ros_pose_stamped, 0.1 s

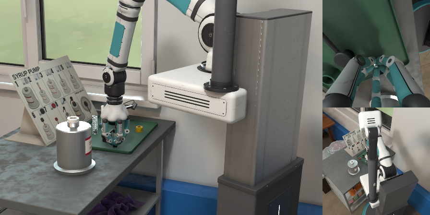R 530 -21 29, 0 0 -100, -53 85 0, 9, tips 0 -14 147, 12 -4 147, 7 10 147, -7 10 146, -13 -4 147. Base. Camera -700 1194 692, 61 -74 -29, -76 -64 2
pose: {position: {x: 0.5296, y: -0.0213, z: 0.0294}, orientation: {x: 0.276, y: -0.961, z: 0.002, w: 0.002}}
gripper: {position: 0.0095}
thumb: {thumb_x: 0.0000, thumb_y: -0.0136, thumb_z: 0.1468}
index: {index_x: 0.0120, index_y: -0.0038, index_z: 0.1470}
middle: {middle_x: 0.0070, middle_y: 0.0097, middle_z: 0.1469}
ring: {ring_x: -0.0075, ring_y: 0.0102, ring_z: 0.1465}
little: {little_x: -0.0130, little_y: -0.0041, little_z: 0.1466}
base: {forward: 0.0000, left: 0.0000, turn_left: 0.000}

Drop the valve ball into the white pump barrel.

pose: {position: {x: 0.5302, y: -0.0193, z: 0.0508}, orientation: {x: 0.276, y: -0.961, z: 0.002, w: 0.002}}
gripper: {position: 0.0000}
thumb: {thumb_x: 0.0000, thumb_y: -0.0081, thumb_z: 0.1442}
index: {index_x: 0.0038, index_y: -0.0012, index_z: 0.1427}
middle: {middle_x: 0.0026, middle_y: 0.0035, middle_z: 0.1428}
ring: {ring_x: -0.0033, ring_y: 0.0045, ring_z: 0.1426}
little: {little_x: -0.0052, little_y: -0.0019, little_z: 0.1424}
base: {forward: 0.0001, left: 0.0000, turn_left: 0.000}
